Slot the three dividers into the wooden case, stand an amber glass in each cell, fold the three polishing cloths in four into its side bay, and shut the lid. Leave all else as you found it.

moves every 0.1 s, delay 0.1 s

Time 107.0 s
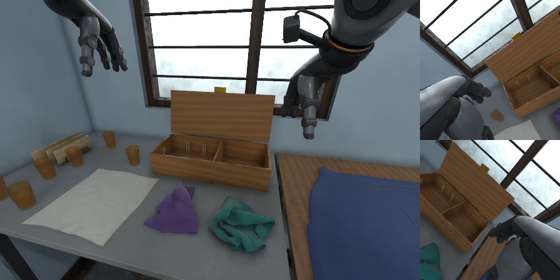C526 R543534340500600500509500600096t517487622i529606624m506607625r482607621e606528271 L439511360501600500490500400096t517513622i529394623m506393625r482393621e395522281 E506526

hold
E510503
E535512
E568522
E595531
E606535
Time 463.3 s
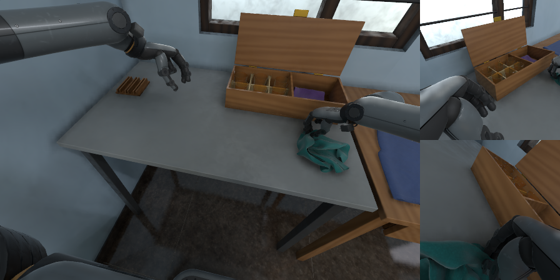C549 R592625366500600501453499588000t518542620i525558623m506557622r487542557e618546263 L475577375541588476449500414036t517479623i526427625m506427625r487459566e392529292 E512549

R501505498t502515494i499491497m500492497
Rt502516494i499490497r500501499
Rt502517493m500492497
Rt502518492i499488496m500491496
Ri499487496
hold
Rt503518492m500491496
Ri499487495
Rt503519492m500491496
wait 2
R501502498m500490495
R500498498i499486495
R500494499t503519491
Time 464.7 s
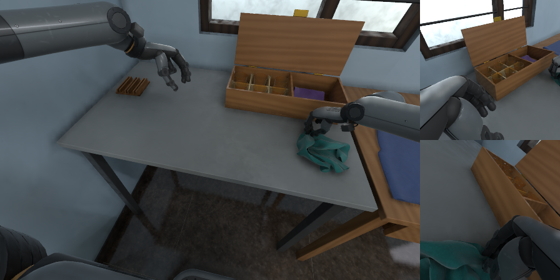C549 R592625366500600501453499588000t517542621i524558624m506555623r486543556e618546262 L475577375541588476449500414036t517479623i526427625m506427625r487459566e392529292 E512549

R500490499t503520491
R500487498
R500485498
R499483498m500490495
R499481497501500501500
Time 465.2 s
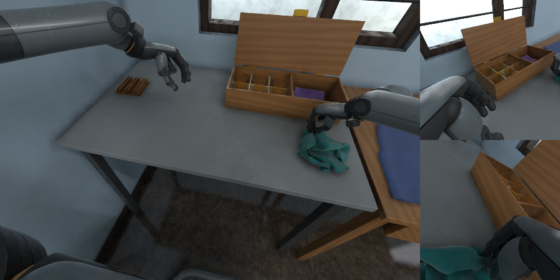C549 R592619365500600501453499588000t517542621i524558625m506555623r486543556e619543260 L475577375541588476449500414036t517479623i526427625m506427625r487459566e392528292 E512549

R498477494502501501500
R498475492502502501500
R497472491502503502500e503484485
R497470491502503502500e503485484
R497470491503502501500
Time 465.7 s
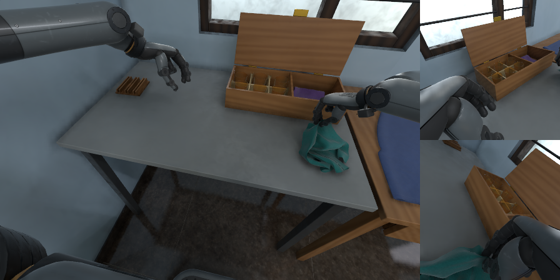C549 R590605361498600505457495590000t517542621i524558625m506555623r486543556e621536252 L475577375541588476449500414036t517479623i526427625m506427625r487459566e392528292 E512549

R497471490503502501500
R497470490502503501500
R497470491502503502500
R497469492503502502500
R497470491503502501500
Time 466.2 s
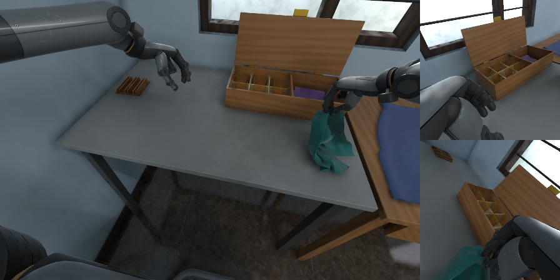C549 R589588356496599510461489592000t517542621i524558625m506555623r486543556e622531242 L475577375541588476449500414036t517479623i526427625m506427625r487459566e392528292 E512549

R495470492503503501500
R494469494503504501500
R493468497503505501500
R492468499504506502500
R490468500505506502500
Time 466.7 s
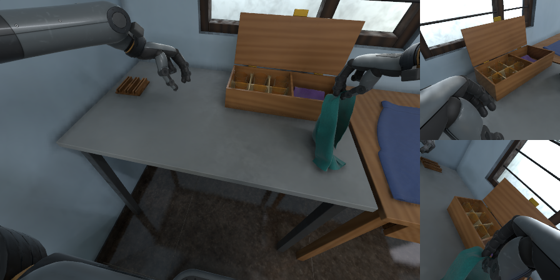C549 R586570353495598517469482593000t517542621i524558625m506555623r486543556e622528236 L475577375541588476449500414036t517479623i526427625m506427625r487459566e392528292 E512549

R490467500505506501500
R490467500505506501500
R490468500505506501500e497492498
R490467501505506501500
R490467501505506501500
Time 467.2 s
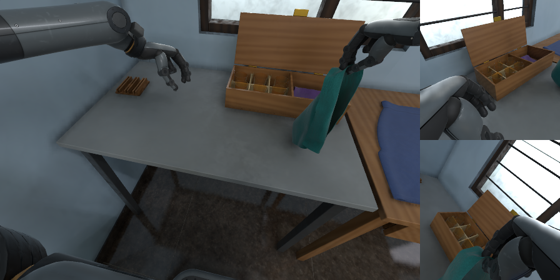C549 R580552354495596527481472594000t517542621i524558625m506555623r486543556e621525235 L475577375541588476449500414036t517479623i526427625m506427625r487459566e392528292 E512549

R489470502505506501500
R488472503505506501500
R487474505504506501500
R486476506503506500500
R486478507503506500500
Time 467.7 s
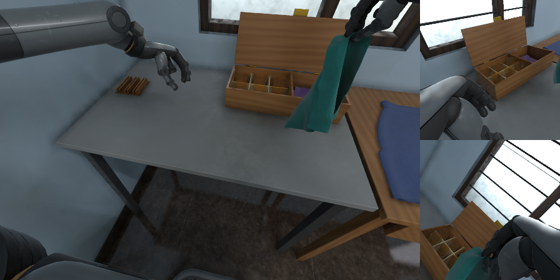C549 R574536356497593536492464593000t517543621i524558625m506555623r486543556e620522239 L475577375541588476449500414036t517479623i526427625m506427625r487459566e392528292 E512549

R486480508503506500500
R486480508503506500500
R487481508503506500500
R488483507503505500500
R489485506502504500500
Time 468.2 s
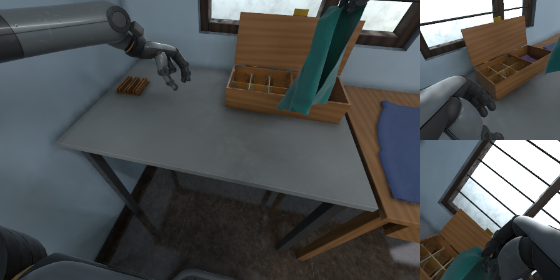C549 R566524360501591541503459591000t517543621i524558625m506555623r486543556e616519249 L475577375541588476449500414036t517479623i526427625m506427625r487459566e392528292 E512549

R492487505502503500500e494492509
R494491503502502500500
R496495501
hold
hold
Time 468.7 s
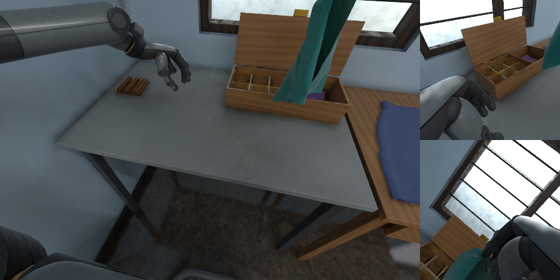C549 R563520362503590543507457590000t517543621i524558625m506555623r486543556e614517252 L475578375541588476449500414036t517479623i526427625m506427625r487459566e392528292 E512549

R501500500
hold
hold
hold
hold
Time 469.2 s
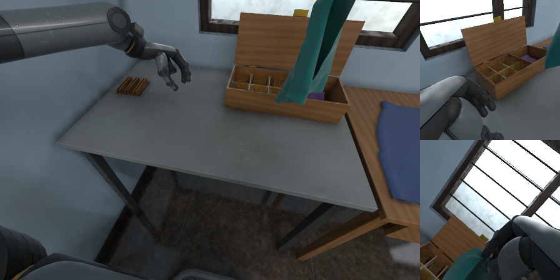C549 R563520362503590543507457590000t517543621i524558625m506555623r486543556e614517252 L475577375541588476449500414036t517479623i526427625m506427625r487459566e392528292 E512549

hold
hold
hold
hold
R500500500500501500500
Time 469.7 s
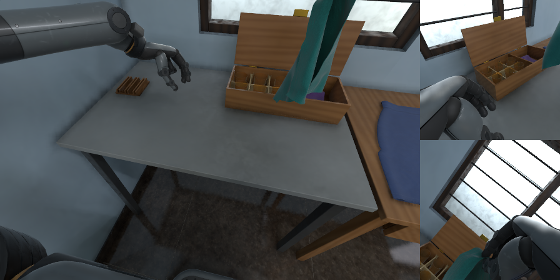C549 R563520362503590543507457590000t517543621i524558625m506555623r486543556e614517252 L475577375541588476449500414036t517479623i526427625m506427625r487459566e392528292 E512549

hold
hold
hold
hold
hold
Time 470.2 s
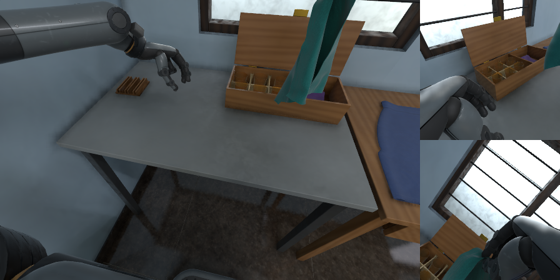C549 R563520363503590543508457590000t517543621i524558625m506555623r486543556e614517252 L475577375541588476449500414036t517479623i526427625m506427625r487459566e392528292 E512549

hold
hold
hold
hold
hold
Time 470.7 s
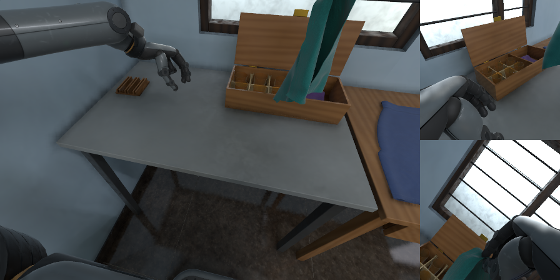C549 R563520363503590543508457590000t517543621i524558625m506555623r486543556e614517252 L475577375541588476449500414036t517479623i526427625m506427625r487459566e392528292 E512549

hold
hold
hold
hold
hold
hold
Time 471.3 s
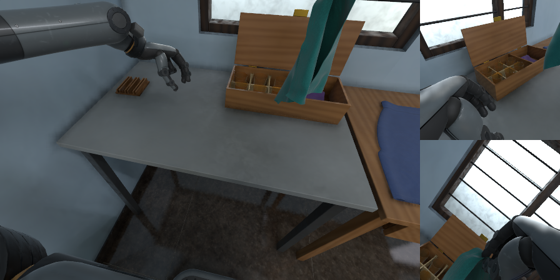C549 R563520363503590543508457590000t517543621i524558625m506555623r486543556e614517252 L475577375541588476449500414036t517479623i526427625m506427625r487459566e392528292 E512549

hold
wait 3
R499500501500497500500 L505499497499498499500
R498500502500494500500 L511497495498496497500i500501500m500501500
R498499502500491500500 L514496493498495495500
R498499503500489500500 L515496492498494495500t500499500
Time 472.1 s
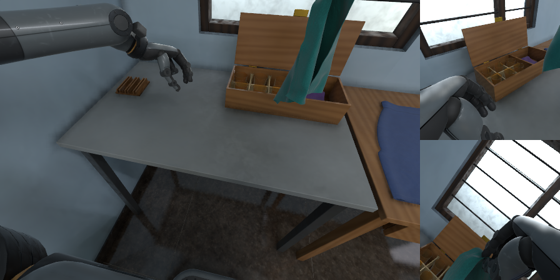C549 R562520363501590543502457590000t517543621i524558625m506555623r486543556e615518251 L479577373545586476452500412036t517479623i526427625m506427625r487459566e391528291 E512549

R497500503500488500500 L517496492498494494500
R497500503500488500500 L518496492498494494500i500501500
R497499504501489500500 L518496492498494494500
R497499504501489500500 L518496492498493494500
R497500504500488500500 L518496491498493494500t500499500m500501500
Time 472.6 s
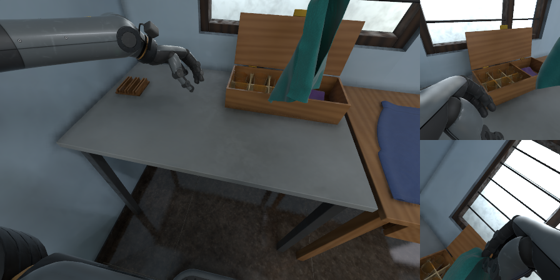C549 R560520365492590543482456588000t517543621i524558625m506555623r486543556e615519251 L489574369557579478463501407034t517479623i526428625m506428625r487459566e391527290 E512549

R497500504500488501500 L518495491498494494500t501500500i500501500
R497500504500488501500 L518496491497494494500t500496499i500503499m500502499e502495500
R497500504500489500500 L518497491497494494500t500499500i500501500m500501500
R497499503500489500500 L518496492498493494500t500497500i500502500m500501500
R497500503500488500500 L517496492499493494500t500500501i500499500
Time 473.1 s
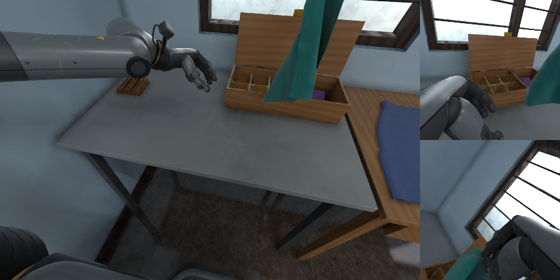C549 R558520367482590540463456582000t517543621i524558625m506555623r486543556e615521254 L499572364568572482475500403030t517477623i526430625m506429624r487459566e392526291 E512549

R497500504500488500500 L517497492499493494500t500498500i500501500m500501500
R497500504500488500500 L518498492499493494500t500501500
R497499504500489500500e495501510 L518497492500494495500i500500501
R498500504500489500500 L517497492500493495500t500499500i500501500
R497499504500488500500 L517497492500493494500t500499500i500500499
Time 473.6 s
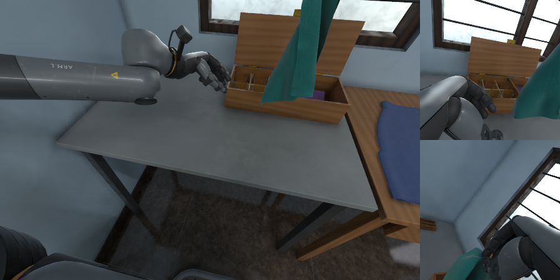C549 R556520369473590534445457571000t517543621i524557625m506555623r486543556e612522260 L509570360576564491488501401030t517476623i526430625m506430624r487459566e392531294 E512549

R497500504500488500500 L517497492500493495500t499500500i500501499
R497500504500489500500 L517497493499493495500t499500500m500501500
R497500504500489500500 L518497493499493495500t500501500i500498500m500499500e506508511
R497499504500488500500 L517497492500493495500t501496499i500501500m500501499e507507511
R498499504500488500500 L516497492500494495500t500499500m500501500
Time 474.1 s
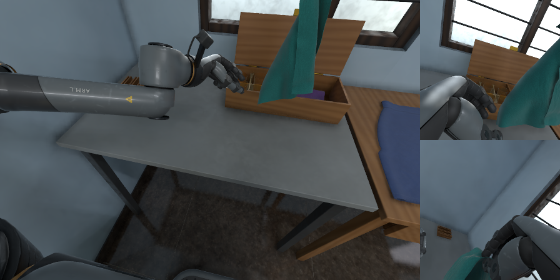C549 R554520371466590527430456557000t517543621i524557625m506555623r486543556e608525269 L519568356582557501501501400029t516476623i526431624m506430624r487459566e396537300 E512549

R498500503500490500500 L514498494500494495500t500497500i500501500
R498500503500492500500 L513498495500495496500t500494499i500502500m500503500r500500498
R498500502500494500500 L511498495500496497500t501489497i500504499m500505498r500500497
R498499501500495500500 L508498496500497498500t500503500i500500501m500500501r500500501
L504499497i500498501m500498501
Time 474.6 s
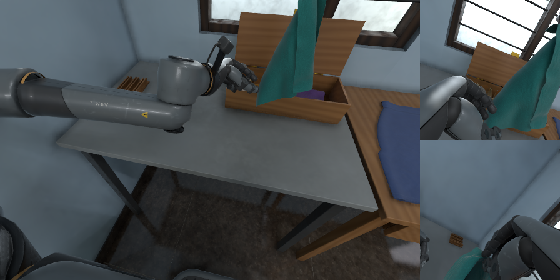C549 R553520373462590521422456545000t517543621i524557625m506555623r486543556e603526276 L526567354586550510511500401016t517467622i525434624m506435623r487459564e400541305 E512549

hold
Lt500503501i500499500
R500500500
hold
hold
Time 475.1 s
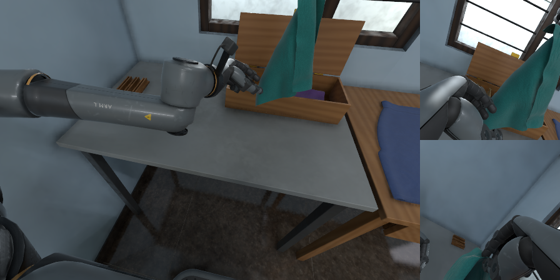C549 R553520373462590521421456544000t517543621i524557625m506555623r486543556e603526276 L527566353586550510512500401027t517475623i525432625m506432625r487459567e400541305 E512549

hold
hold
hold
hold
hold
hold
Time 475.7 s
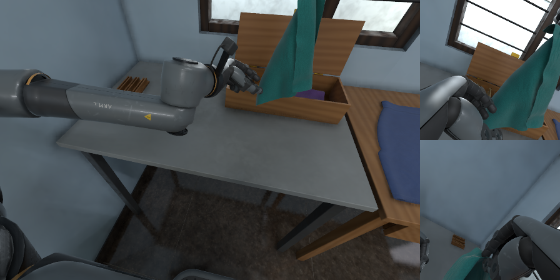C549 R553520373462590521421456544000t517543621i524557625m506555623r486543556e603526276 L527566353586550510512500401027t517475623i525432625m506432625r487459567e400541305 E512549

hold
hold
hold
hold
hold
hold
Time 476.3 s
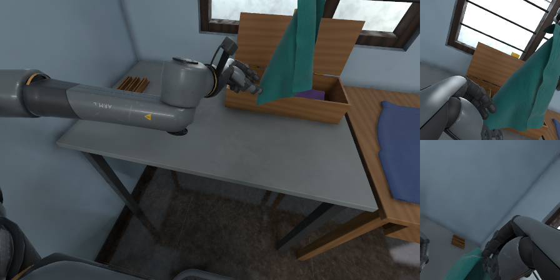C549 R553520373462590521421456544000t517543621i524557625m506555623r486543556e603526276 L527566353586550510512500401027t517475623i525432625m506432625r487459567e400541305 E512549

hold
L505501501
L511503503500501500500t500499500i500501500m500501500
L517505506500502500500
L521506507500502500500
L522506507500502500500i500501500m500501500
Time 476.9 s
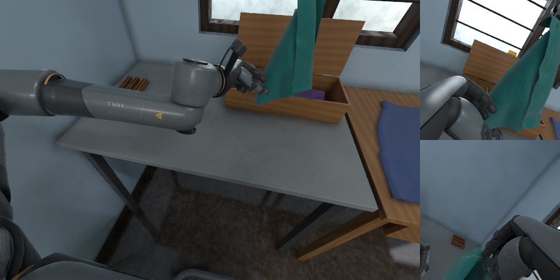C549 R553520373462590521421456544000t517543621i524557625m506555623r486543556e603526276 L534568355586550508509500400025t517474623i525433625m506433625r487459567e406544310 E512549

L521505507500502500500e520505512
L519505506t500499500e518501510
Re499498500 L517505505500501500500e516504510
L515504504
L513503503
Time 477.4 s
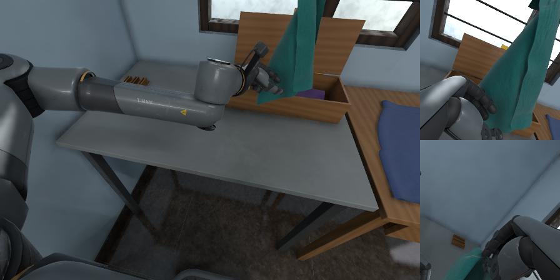C549 R553520373462590521421456544000t517543621i524557625m506555623r486543556e602525276 L544571359586550506507499400023t517473623i525433625m506433625r487459567e416546315 E512549

L512503502e510511506
L512503503e511513506
L511503502
L509501501
L508501500
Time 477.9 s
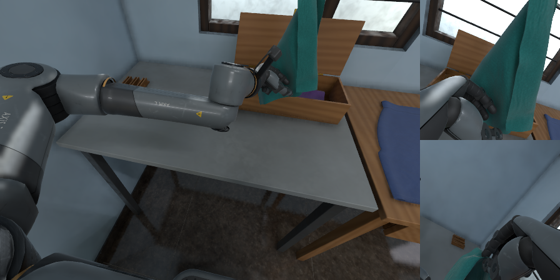C549 R553520373462590521421456544000t517543621i524557625m506555623r486543556e603525276 L550573360586550506507499400023t517473623i525433625m506433625r487459567e422551318 E512549

L507500500
L507500500
L505500501
L504500500
L503500500
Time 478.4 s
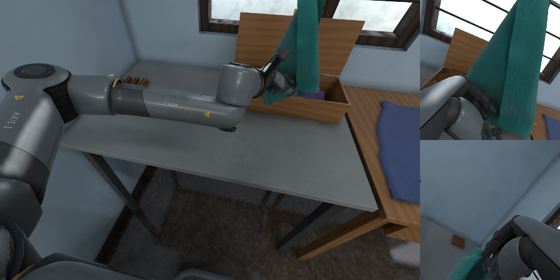C549 R553520373462590521421456544000t517543621i524557625m506555623r486543556e603525276 L554573360586550506507499400023t517473623i525433625m506433625r487459567e425552319 E512549

hold
hold
hold
hold
hold
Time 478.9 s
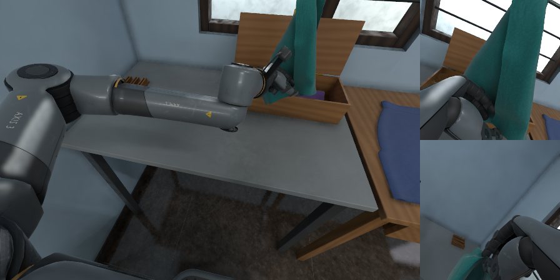C549 R553520373462590521421456544000t517543621i524557625m506555623r486543556e603525276 L554573360586550506507499400023t517473623i525433625m506433625r487459567e425552319 E512549

hold
hold
hold
hold
hold
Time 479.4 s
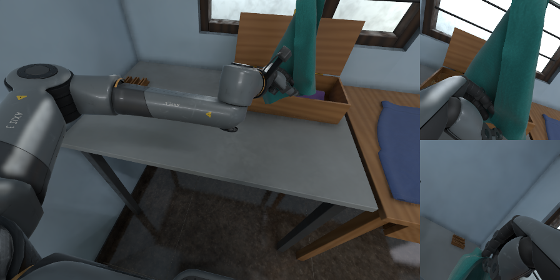C549 R553520373462590521421456544000t517543621i524557625m506555623r486543556e603525276 L554573360586550506507499400023t517473623i525433625m506433625r487459567e425552319 E512549

hold
hold
hold
hold
hold
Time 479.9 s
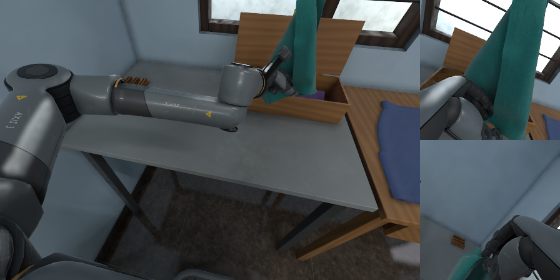C549 R553520373462590521421456544000t517543621i524557625m506555623r486543556e603525276 L554573360586550506507499400023t517473623i525433625m506433625r487459567e425552319 E512549

hold
hold
L502500498i500501500m500501500
L504500496t500499500i500502500m500502500
L505500495t500496499i500503499m500502499r500500499
L504499496t501491498i500505499m500504499r500500497
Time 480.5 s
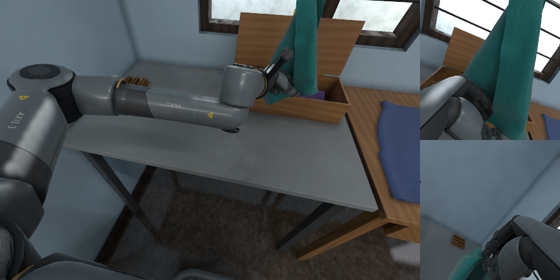C549 R553520373462590521421456544000t517543621i524557625m506555623r486543556e603525276 L555573359586550506507499400021t517472623i525435625m506435624r487459567e426552320 E512549

L502499497t501489497i500505498m500505498
L501500499t500493498i500503499r500500497
Lt500497500m500502500r500500497
Li500501500r500500497
L500500500501500500500t501494498i500504499m500503499r500500497
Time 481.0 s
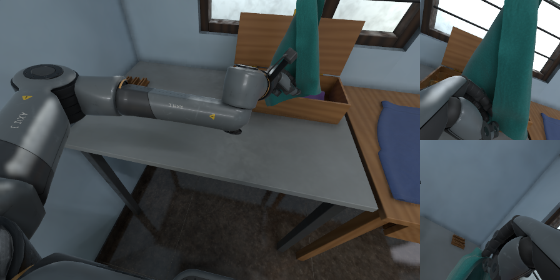C549 R553520373462590521421456544000t517543621i524557625m506555623r486543556e603525276 L556573358586550506507499400007t518463621i525440623m506439623r487459562e427552320 E512549

Lt501492497i500505499m500505498r500500497
Lt500495499i500503500m500503499
Lt500500501r500499497
Lt499503501m500499501
Lt499504502i500500501
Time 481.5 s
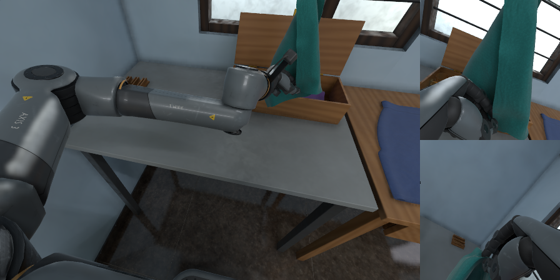C549 R553520373462590521421456544000t517543621i524557625m506555623r486543556e603525276 L556573359586550506507500400000t518459621i524443623m506443622r487458557e427553320 E512549

Lt499504502i500499501m500498502r500499500
Lt500504502i500498501r500500502
Li500499500m500499501r500500503
Lr500501504
Lt500501500
Lt500502500r500501503
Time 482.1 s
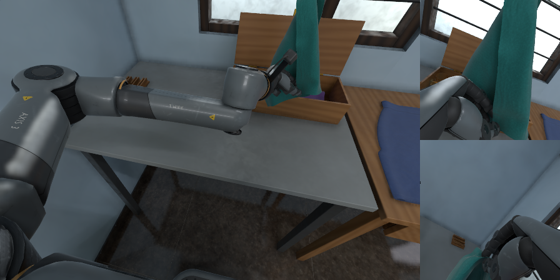C549 R553520373462590521421456544000t517543621i524557625m506555623r486543556e603525276 L556573359586550506507500400006t517463623i525441624m506441624r487459561e427553320 E512549

Lr500501503
hold
Li500500501r500500502
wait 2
Lr500500501
hold
L500500500500504500500t500501501i500499500m500499501
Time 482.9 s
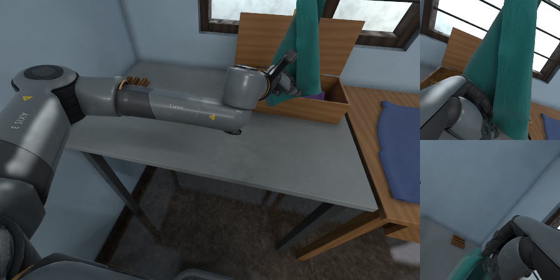C549 R553520373462590521421456544000t517543621i524557625m506555623r486543556e603525276 L556573359586550506507500400008t517465623i525441625m506441624r487460565e427553320 E512549

L501499499500509500500t500504501i500497500m500497501r500500501
L502500500500513500500t500506501i501494500m500494501
L503500500499515500500i501494500m500494500r500500501e495490499
L504500500499515500500
L504500499500514500500
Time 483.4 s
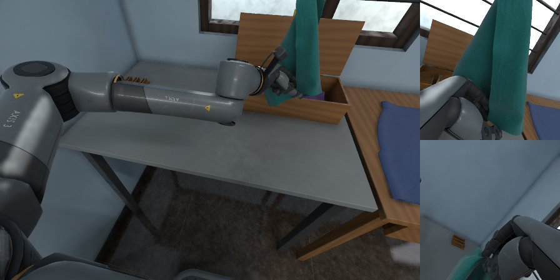C549 R553520373462590521421456544000t517543621i524557625m506555623r486543556e603526276 L558574358585550485483499401020t517471624i525435625m506435625r487460566e425550319 E512549

L503500499500510499500
hold
L500499500500501500500
hold
hold
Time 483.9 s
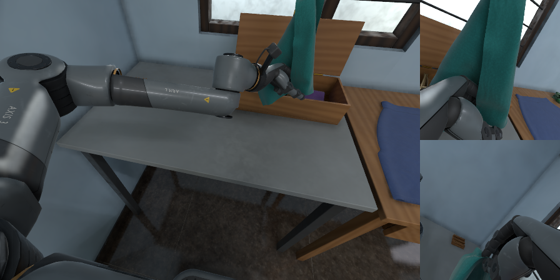C549 R553520373462590521421456544000t517543621i524557625m506555623r486543556e603526276 L558573357584549477474500403021t517471624i525434625m506434625r487460566e425547319 E512549

hold
hold
hold
hold
hold
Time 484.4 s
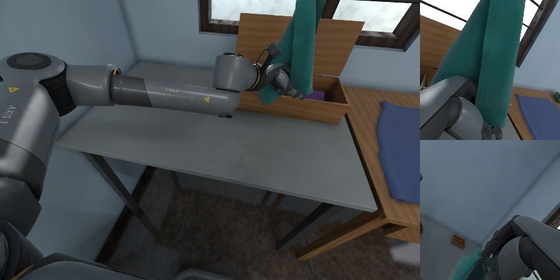C549 R553520373462590521421456544000t517543621i524557625m506555623r486543556e603526276 L558574357584549477474500403021t517471624i525434625m506434625r487460566e425547319 E512549

hold
hold
hold
hold
hold
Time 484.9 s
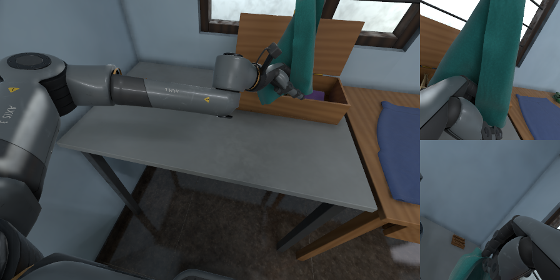C549 R553520373462590521421456544000t517543621i524557625m506555623r486543556e603526276 L558574357584549477474500403021t517471624i525434625m506434625r487460566e425547319 E512549

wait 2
Li500501500m500501500
L497500500500499500500
L495500501500498500500
L494499502500497500500m500501500
L493499502500497500500t500499500i500501500
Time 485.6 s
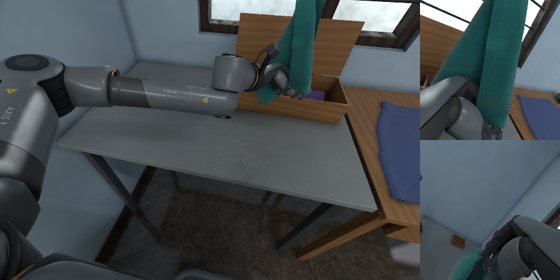C549 R553520373462590521421456544000t517543621i524557625m506555623r486543556e603526276 L557573358584550480477500403020t517471624i525435625m506435625r487460566e424548319 E512549

L493500501500498500500e495498498
L494500501500498500500
hold
hold
hold
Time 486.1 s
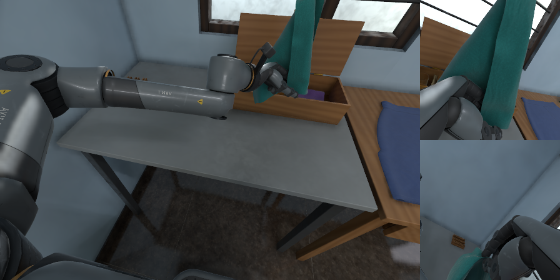C549 R553520373462590521421456544000t517543621i524557625m506555623r486543556e603526276 L554573358585550482480500402018t517470624i525436625m506436625r487460566e422548318 E512549

hold
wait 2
L498499501m500501500
L497499502t500497500i500502500m500503500
L497499502t500495498i500502499m500502499
L497499501t500498500i500502500m500502500
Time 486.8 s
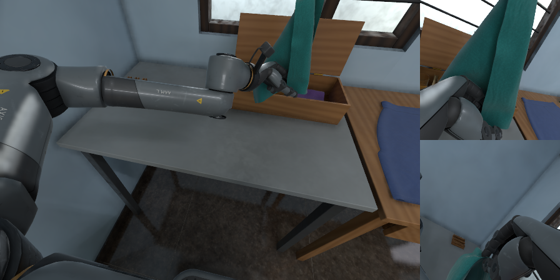C549 R553520373462590521421456544000t517543621i524557625m506555623r486543556e603526276 L554573359585550482480500402016t517469624i525437625m506437625r487460566e421547318 E512549

L498499501
hold
hold
Lt500497500i500503500m500503500
Lt500495498i500502499m500502499
Lt500497500i500503500m500502500
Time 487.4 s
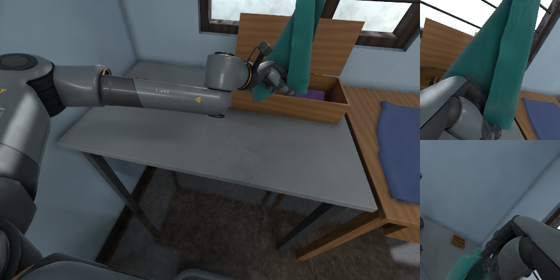C549 R553520373462590521421456544000t517543621i524557625m506555623r486543556e603526276 L553573359585550482480500402011t517467624i525440625m506440625r487460566e421547318 E512549

Lt500495500i500505500m500505500
Lt500498500i500504500
Lt500496500i499505500m500505500
Lt500496500i500505500m500505500
Li500505500m500505500
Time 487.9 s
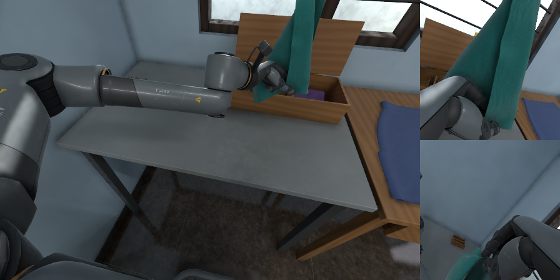C549 R553520373462590521421456544000t517543621i524557625m506555623r486543556e603526276 L553573359585550482480500402000t517462624i524445625m506446625r487460566e421547318 E512549

Lt500494500i499506499m500506500
Li499506498m500506499
Lt501486495i499508497m500507496r500500499
Lt502474490i499514495m500512493r500500497
Lt504467485i498519493m500515491
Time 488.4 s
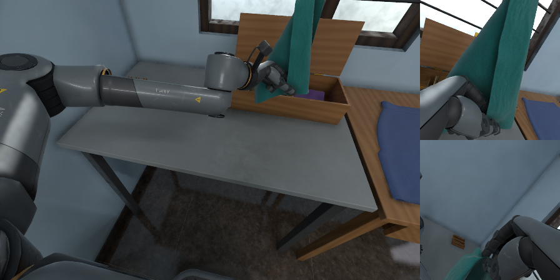C549 R553520373462590521421456544000t517543621i524557625m506555623r486543556e603526276 L553573359585550482480500402000t517462625i524447625m506450625r487460566e421547318 E512549

Lr500500497
Lr500500497
hold
Lr500500497
Lr500500497
hold
